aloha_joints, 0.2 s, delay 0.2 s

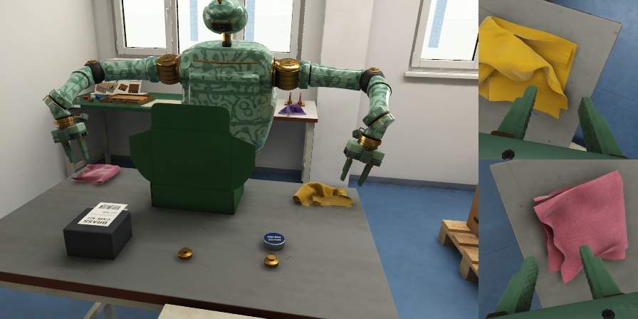R joints 76 85 -80 95 127 -87 32, 419 -478 850, 0 25 -97, 0 97 25, 48. L joints 77 90 -83 98 127 -84 32, 398 485 850, 2 -26 -97, -6 96 -26, 48. Torso joints 265. Base. Camera 1506 299 1296, -93 -16 -34, -18 98 2
[1.348, 1.563, -1.452, 1.714, 2.216, -1.462, 0.562, 0.44, 1.329, 1.484, -1.396, 1.657, 2.214, -1.526, 0.558, 0.44, 0.265, 0.000, 0.000, 0.000]

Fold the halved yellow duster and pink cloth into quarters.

[1.385, 1.434, -1.408, 2.036, 1.983, -1.632, 1.152, 0.44, 1.470, 1.372, -1.484, 2.001, 1.983, -1.658, 1.131, 0.44, 0.265, 0.000, 0.000, 0.000]
